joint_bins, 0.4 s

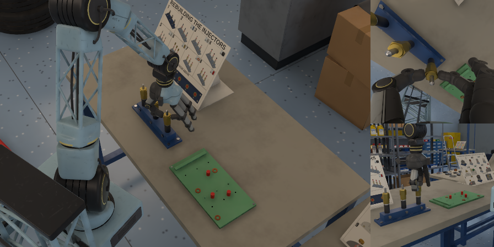R joints -32 24 -26 126 15 33 66, 558 81 118, 0 -3 -100, 34 -94 3, 25, tips 0 -27 158, 30 94 176, 0 22 160, -30 100 175. Torso joints 524. Camera -392 -682 1434, 54 39 -74, 58 -81 0

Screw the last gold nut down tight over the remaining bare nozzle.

124 113 120 128 117 142 132 66 128 123 128 128 143 120 128 135 128 128 140 120 128
